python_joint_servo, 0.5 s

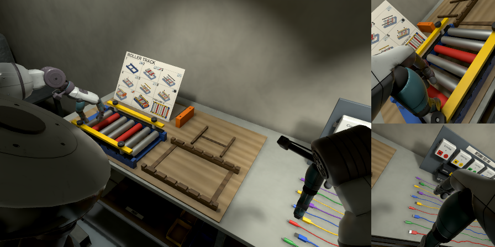R joints 105 59 -45 126 -111 102 -126, 637 -257 319, 0 0 -100, 100 0 0, 119, tips 21 -14 152, 30 130 154, 6 130 155. L joints 100 112 -78 112 108 -47 -22, 483 652 125, -1 0 -100, -96 27 1, 32, tips 20 -33 153, 30 -85 154, 6 -86 155. Torso joints 412. Base. Camera 128 -287 795, 59 56 -59, 72 -70 6
right.servo_j([1.826, 1.036, -0.785, 2.193, -1.932, 1.775, -2.196])
right.gripper.move(0.119)
right.move_thumb(0.021, -0.014, 0.152)
right.move_index(0.030, 0.130, 0.154)
right.move_middle(0.006, 0.130, 0.155)
left.servo_j([1.751, 1.958, -1.367, 1.948, 1.878, -0.823, -0.383])
left.gripper.move(0.032)
left.move_thumb(0.020, -0.033, 0.153)
left.move_index(0.030, -0.085, 0.154)
left.move_middle(0.006, -0.086, 0.155)
torso.move(0.412)
base.move(0.000, 0.000, 0.000)

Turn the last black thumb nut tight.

right.servo_j([1.827, 1.035, -0.785, 2.193, -1.932, 1.776, -2.196])
left.servo_j([1.761, 2.062, -1.409, 1.982, 1.923, -0.796, -0.438])
left.gripper.move(0.034)
left.move_thumb(0.021, -0.032, 0.153)
base.move(0.000, 0.000, 0.001)
